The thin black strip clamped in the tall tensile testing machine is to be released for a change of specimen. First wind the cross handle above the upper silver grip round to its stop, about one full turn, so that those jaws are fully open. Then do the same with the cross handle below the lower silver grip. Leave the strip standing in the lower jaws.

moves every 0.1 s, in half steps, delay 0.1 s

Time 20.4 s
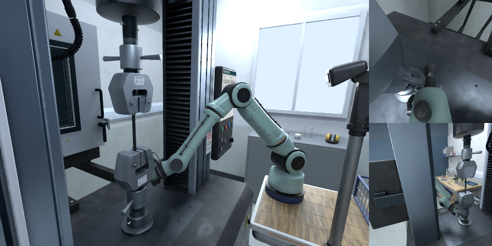C512 R457605429412546491484489598040e559509441

R581502458476526498500
R574508441476526498500
R557518426476524498500
R541526417476524498500
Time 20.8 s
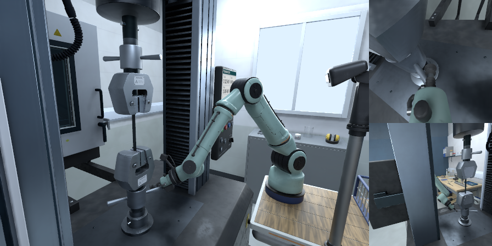C512 R472606418412547499503507600040e565505433

R518528411476522500500
R496520408478520501500
R472512414478522501500
R453506421478522501500
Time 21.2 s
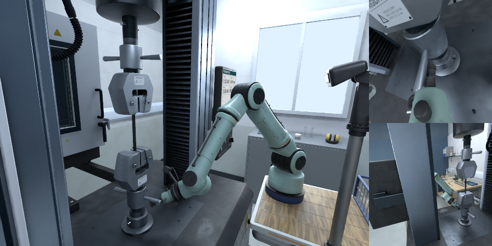C512 R471611399412548506520525595040e561512423

R435502434478522501500
R423498451478522501500
R418496475478520501500
R420494495480520501500
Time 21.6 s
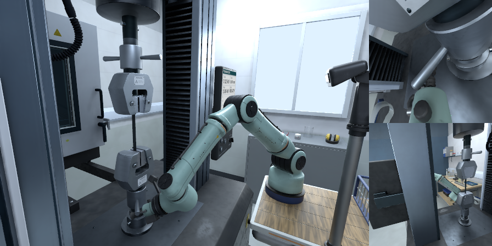C512 R455612388413548513535540585040e552524420

R435494510484518503500
R459492513490512503500
R498492504498500500500
R536492494506490498500
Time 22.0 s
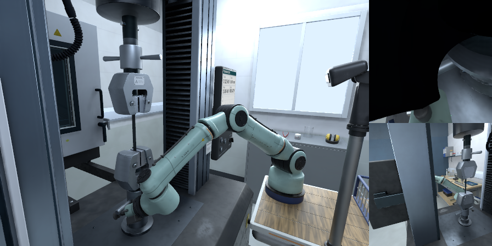C512 R445611389414548517541547578040e548529421

R570490491514482497500
R592486498518480499500
R601482517522478499500
R601478535524478498500
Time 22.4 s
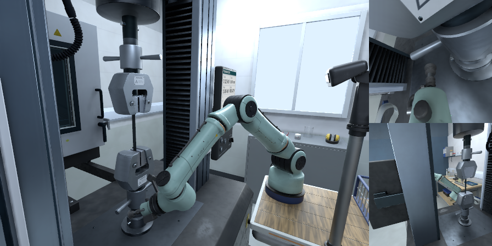C512 R463609390413548510529535589040e558517420

R586476556524478498500
R569476574522480499500
R546472589522480499500
R522466593522480501500
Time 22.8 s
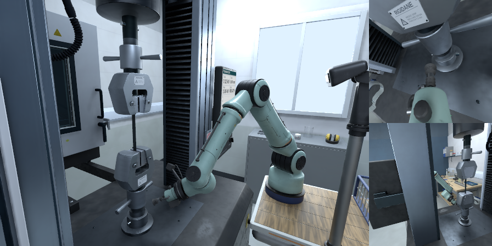C512 R478604405412547503514519597040e569504427

R496464594522480501500
R474466590524478500500
R449474582524478500500
R429484571522478503500
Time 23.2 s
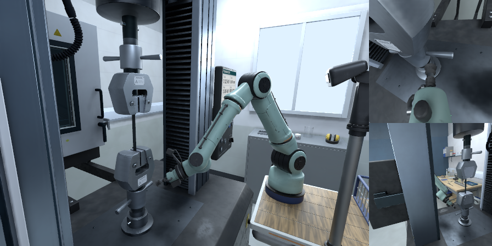C512 R472597424412547497497501600040e571500438

R417496554522478503500
R416504534520478503500
R433514511516480503500
R455524493510484503500
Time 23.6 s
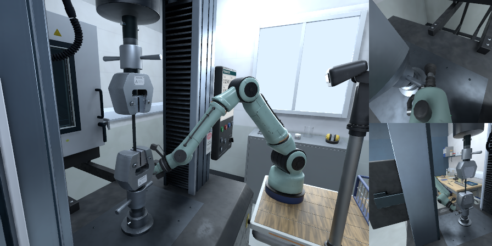C512 R455598433412547490481486597040e561506443

R485530485502494502500
R513530485496504500500
R543516485490514501500
R567506483484522499500
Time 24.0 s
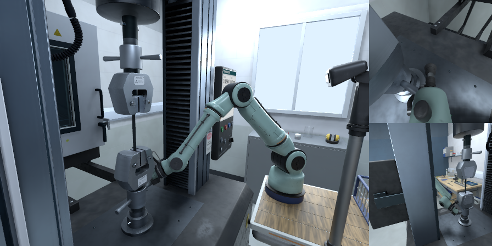C512 R456604430412546490483488598040e558509441

R578502467478526497500
R578506445474526496500
R565514425474526498500
R546524415476526500500
